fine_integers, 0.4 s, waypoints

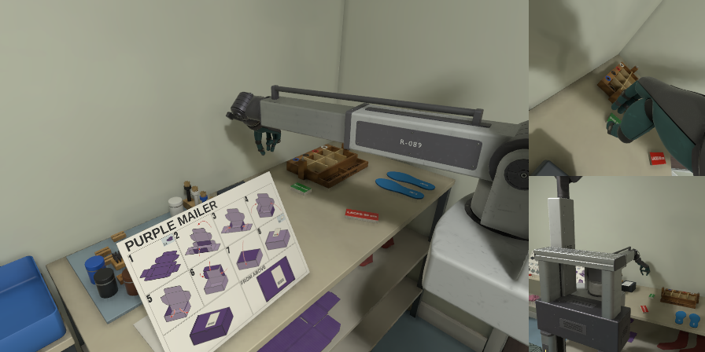R 816 -43 181, 0 -5 -100, 13 -99 5, 23, tips 13 28 122, 21 65 122, 4 68 123, -9 31 79, -18 32 71. Base. Camera -39 746 675, 66 -60 -46, -68 -73 -2
81583,-4328,18081,30846,1968,-78,2323,1347,2826,12195,2065,6539,12214,397,6760,12262,-852,3141,7863,-1826,3201,7055,0,0,0

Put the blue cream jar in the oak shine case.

81022,-4914,18687,30896,1971,27,2327,1347,2916,12120,2071,6578,12214,393,6777,12267,-857,3056,7788,-1792,3219,7091,-326,9517,32
